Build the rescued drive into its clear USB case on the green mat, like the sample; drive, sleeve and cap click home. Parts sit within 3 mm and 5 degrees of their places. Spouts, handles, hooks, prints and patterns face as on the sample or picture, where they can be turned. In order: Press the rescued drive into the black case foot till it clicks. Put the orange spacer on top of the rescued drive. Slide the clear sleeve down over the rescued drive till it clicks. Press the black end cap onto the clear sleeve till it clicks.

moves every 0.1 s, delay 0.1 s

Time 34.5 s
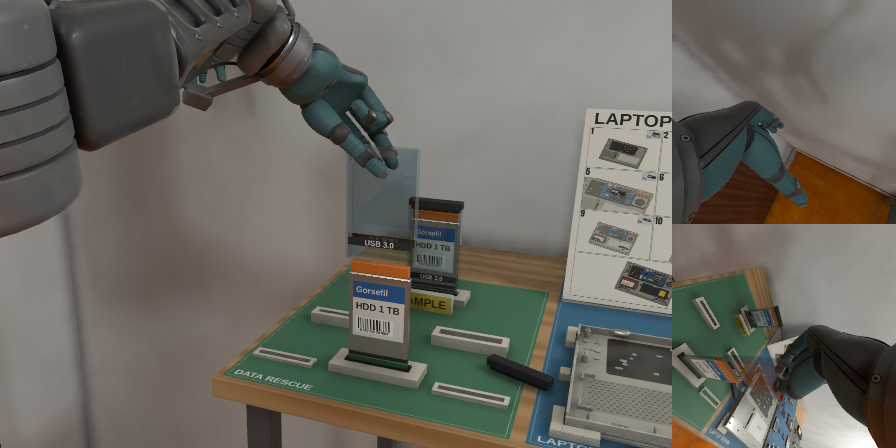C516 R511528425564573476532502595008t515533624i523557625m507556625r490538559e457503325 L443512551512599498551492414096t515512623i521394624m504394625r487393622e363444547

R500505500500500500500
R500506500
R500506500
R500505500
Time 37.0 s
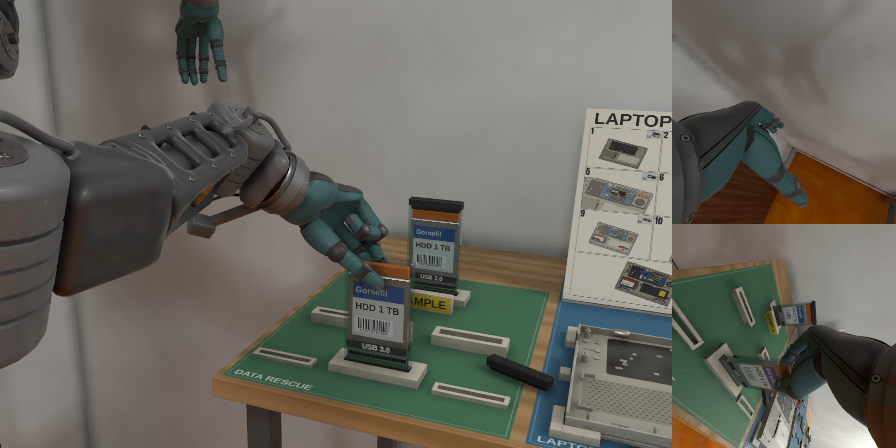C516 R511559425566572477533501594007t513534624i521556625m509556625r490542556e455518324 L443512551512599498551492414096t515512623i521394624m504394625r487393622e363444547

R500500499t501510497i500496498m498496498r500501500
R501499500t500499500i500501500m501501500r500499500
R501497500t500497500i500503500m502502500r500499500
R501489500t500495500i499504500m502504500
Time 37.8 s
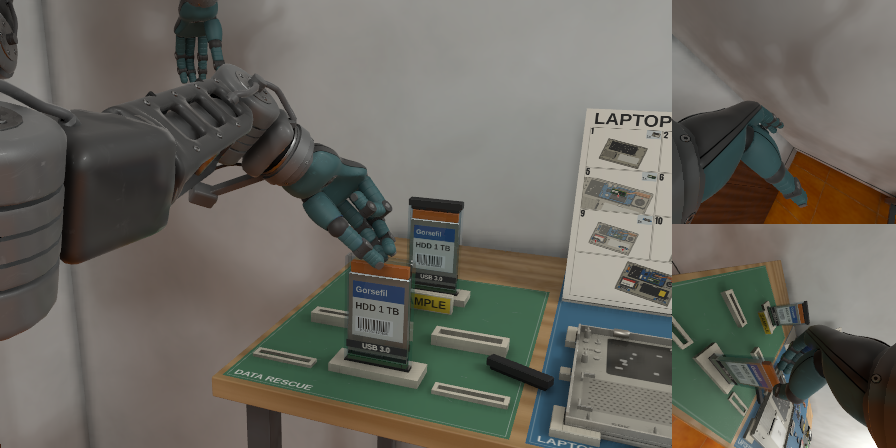C516 R511550424563574476534502594024t514526624i522566625m509566625r490541560e456514324 L443512551512599498551492414096t515512623i521394624m504394625r487393622e363444547

R527500497507508511500i501500500m498500500r500499504
R530512497508509512500
R531515496509509512500i501500500
R531515496509509512500r500500501
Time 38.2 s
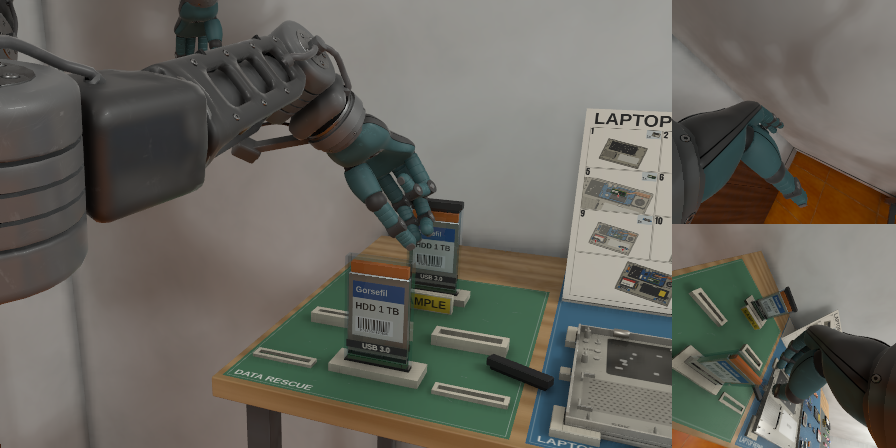C516 R521547423548585477544500590025t515527624i523567626m506567625r490540565e458511327 L443512551512599498551492414096t515512623i521394624m504394625r487393622e363444547

R531515495508510513500
R531515496508510512500
R531515496509509512500
R531515495509509512500
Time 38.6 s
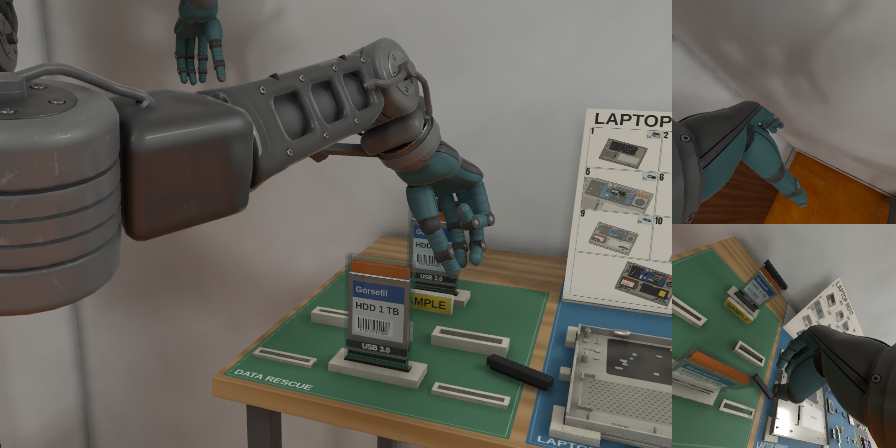C516 R534554422528595483557499582024t515527624i524566625m506566625r490540566e460514333 L443512551512599498551492414096t515512623i521394624m504394625r487393622e363444547

R530517495508509512500
R529525496507509511500
R526533496507508510500
R517535497505505506500
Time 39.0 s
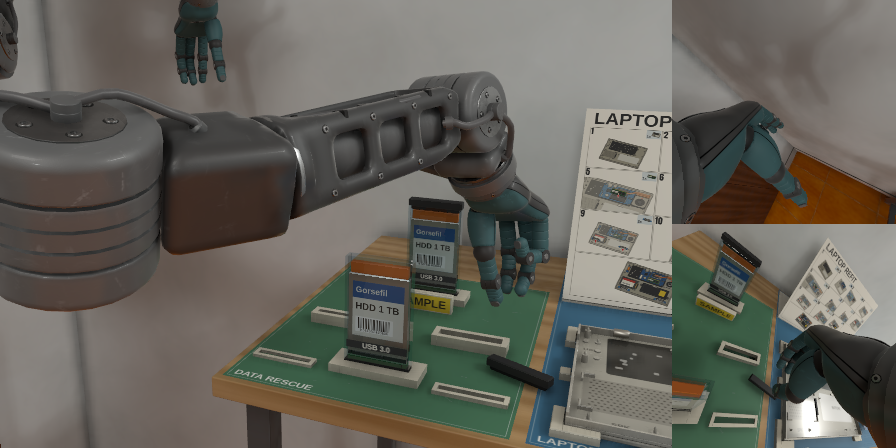C516 R547562421507599492567501574024t515527624i524566625m506566625r490540566e463518343 L443512551512599498551492414096t515512623i521394624m504394625r487393622e363444547

R507532498502502502500e501509510
R502522499500501500500
R501513499
R501507500
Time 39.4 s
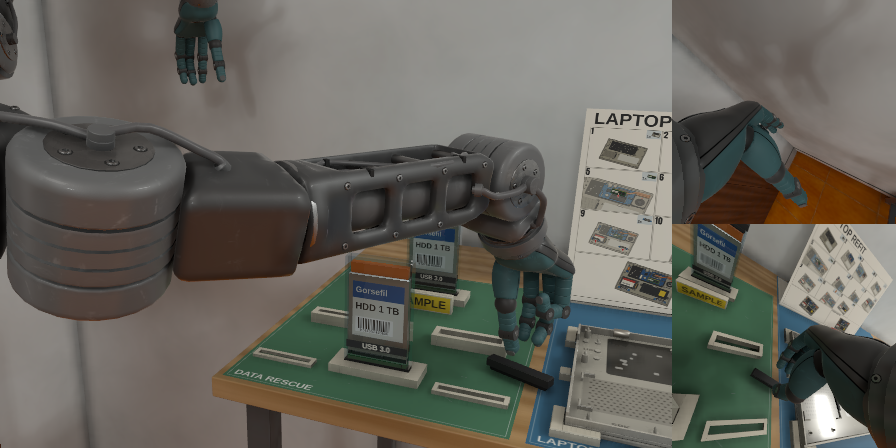C516 R551575420501600497571502571024t515527624i524566625m506566625r490540566e463522349 L443512551512599498551492414096t515512623i521394624m504394625r487393622e363444547

R500504500500500500500
hold
hold
hold
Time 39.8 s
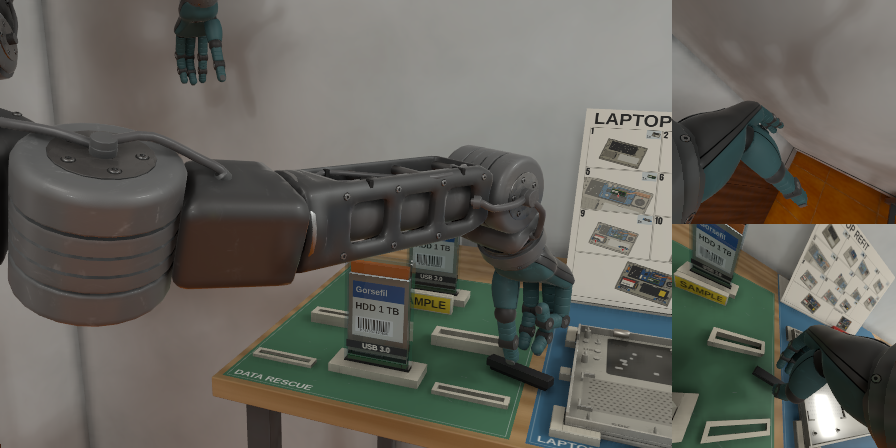C516 R551578420501600497571502571024t515527624i524566625m506566625r490540566e463523349 L443512551512599498551492414096t515512623i521394624m504394625r487393622e363444547

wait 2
R500506500
R500511500501499500500
R499513500
R500510500
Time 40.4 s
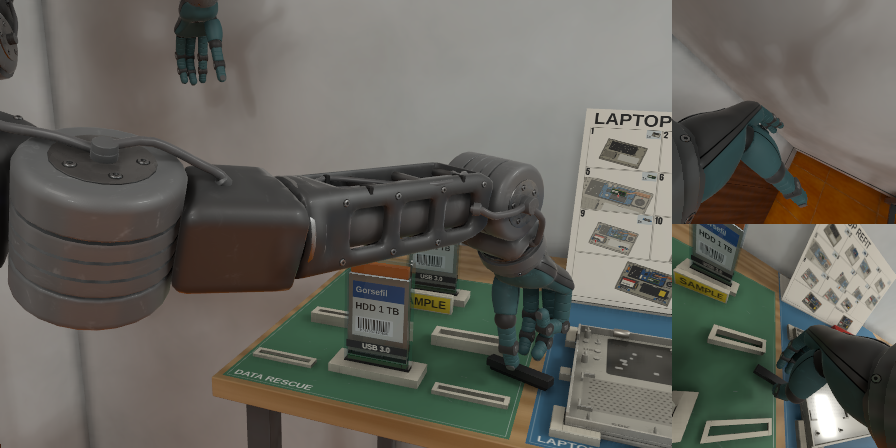C516 R551580420501600497570501571024t515527624i524566625m506566625r490540566e463524350 L443512551512599498551492414096t515512623i521394624m504394625r487393622e363444547

R500506500
R500503500
R500502500
hold
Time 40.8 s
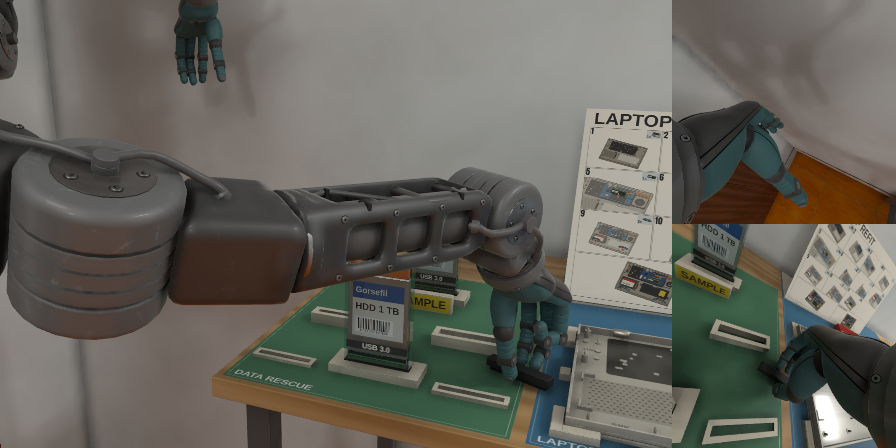C516 R551583420501600498570501571024t515527624i524566625m506566625r490540566e463525350 L443512551512599498551492414096t515512623i521394624m504394625r487393622e363444547

hold
hold
Rt500505500i500495500m500495500
hold
Rt500505500i500494500m500495500
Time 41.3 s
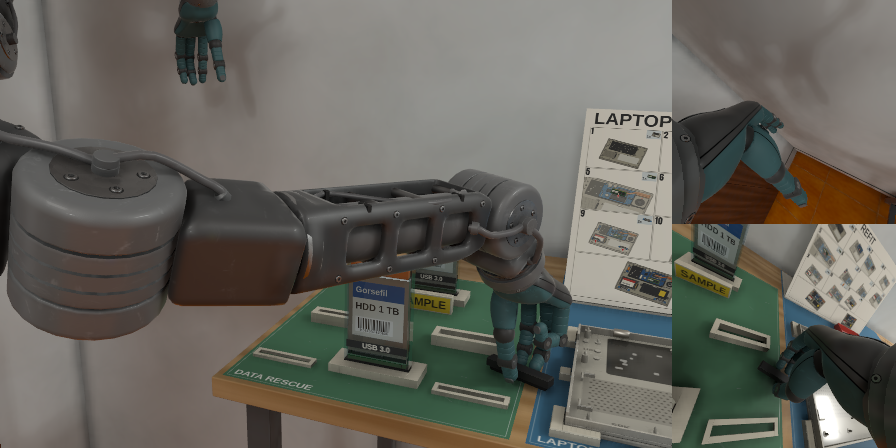C516 R551583420501600497570501571020t515529624i524564626m506564625r490540566e463525350 L443512551512599498551492414096t515512623i521394624m504394625r487393622e363444547

Rt500504500i500494500m500495500
Rt500504500i500494500m500495500
Rt500502500i500494500m500495500
Rt501505499i499497499m500498499
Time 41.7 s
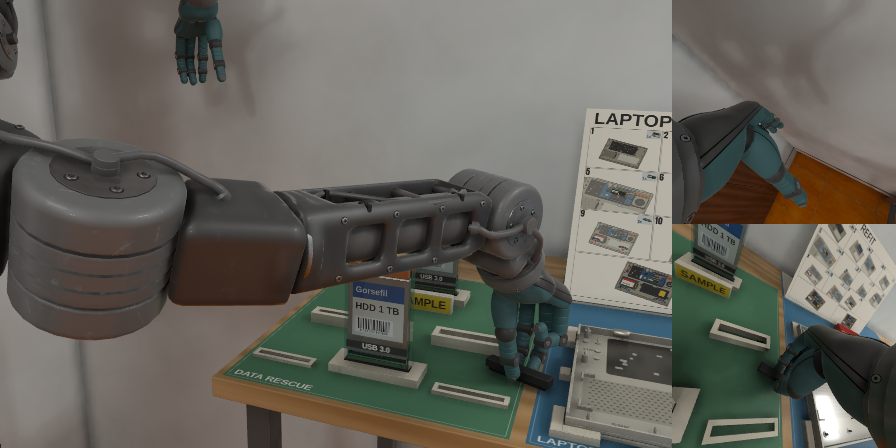C516 R551583420501600497570501571011t515533625i524558626m506559626r490540566e463525350 L443512551512599498551492414096t515512623i521394624m504394625r487393622e363444547

Rt502516495i498494497m500495497r500500498
Rt503525490i498490495m499491494r500500497
Rt503526489i498488495m499489494r500500497
Ri497486495m499488495r500500497
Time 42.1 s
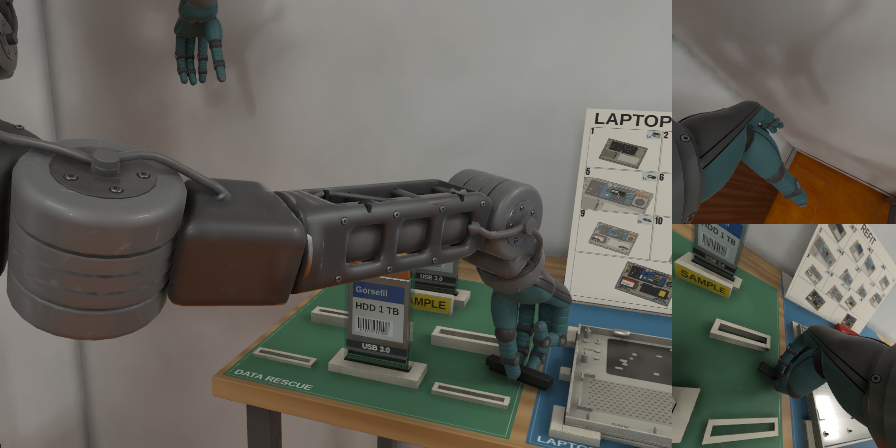C516 R551583420501600497570501571008t515535624i524558626m506558625r490540564e463525350 L443512551512599498551492414096t515512623i521394624m504394625r487393622e363444547

Rr500500497
Rm500488494r500500497
Ri498485494r500500497
hold
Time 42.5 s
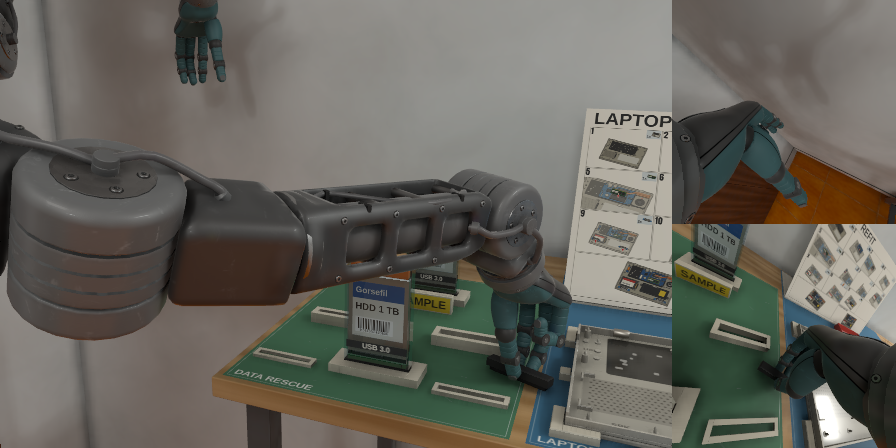C516 R551583420501600497570501571008t515536624i523558626m506558625r490540561e463525350 L443512551512599498551492414096t515512623i521394624m504394625r487393622e363444547

R500494500t502524490r500501497
R500485500
R498472501
R495460502i497487495r500501499
